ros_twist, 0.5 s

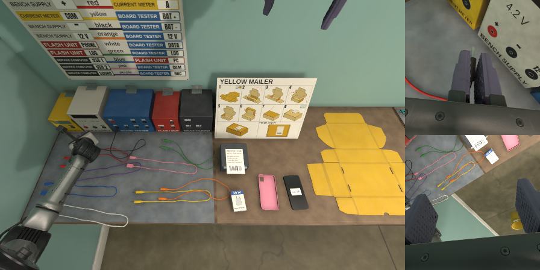R 613 25 643, 0 0 -100, 0 -100 0, 94. L 337 689 86, 31 79 -53, 93 -37 0, 10. Base. Camera 219 28 823, 43 21 -88, 43 -90 0

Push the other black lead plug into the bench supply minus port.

right_twist: {linear: {x: 0.000, y: 0.000, z: 0.000}, angular: {x: 0.00, y: 0.00, z: 0.00}}
right_gripper: {position: 0.094}
left_twist: {linear: {x: 0.010, y: -0.009, z: -0.002}, angular: {x: 0.00, y: 0.00, z: -0.69}}
left_gripper: {position: 0.000}
cmd_vel: {linear: {x: 0.000, y: 0.000}, angular: {z: 0.000}}
